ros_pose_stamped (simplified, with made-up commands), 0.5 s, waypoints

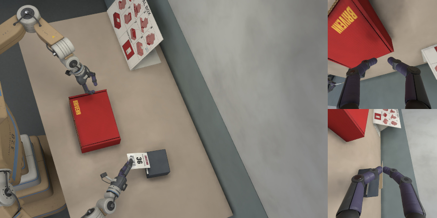R 556 -246 163, 68 70 -23, 35 -3 94, 0, tips 0 -6 146, 0 7 146. L 498 161 169, 40 -24 -88, 52 85 0, 24, tips 0 21 146, 0 -20 146. Base. Camera 284 -568 1760, 29 30 -91, 93 -33 19
right_pose: {position: {x: 0.5555, y: -0.2456, z: 0.1631}, orientation: {x: 0.392, y: 0.678, z: 0.602, w: 0.155}}
right_gripper: {position: 0.0000}
right_thumb: {thumb_x: 0.0000, thumb_y: -0.0063, thumb_z: 0.1456}
right_index: {index_x: 0.0000, index_y: 0.0071, index_z: 0.1462}
left_pose: {position: {x: 0.4977, y: 0.1614, z: 0.1689}, orientation: {x: 0.263, y: 0.934, z: -0.066, w: 0.233}}
left_gripper: {position: 0.0242}
left_thumb: {thumb_x: 0.0000, thumb_y: 0.0207, thumb_z: 0.1463}
left_index: {index_x: 0.0000, index_y: -0.0201, index_z: 0.1464}
base: {forward: 0.0000, left: 0.0000, turn_left: 0.000}

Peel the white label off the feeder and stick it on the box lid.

right_pose: {position: {x: 0.4546, y: -0.2009, z: 0.1679}, orientation: {x: 0.367, y: 0.690, z: 0.609, w: 0.132}}
right_gripper: {position: 0.0003}
right_thumb: {thumb_x: 0.0000, thumb_y: 0.0000, thumb_z: 0.1425}
right_index: {index_x: 0.0000, index_y: -0.0029, index_z: 0.1412}
left_pose: {position: {x: 0.4974, y: 0.1613, z: 0.1690}, orientation: {x: 0.262, y: 0.934, z: -0.066, w: 0.233}}
left_gripper: {position: 0.0247}
left_thumb: {thumb_x: 0.0000, thumb_y: 0.0208, thumb_z: 0.1459}
left_index: {index_x: 0.0000, index_y: -0.0205, index_z: 0.1462}
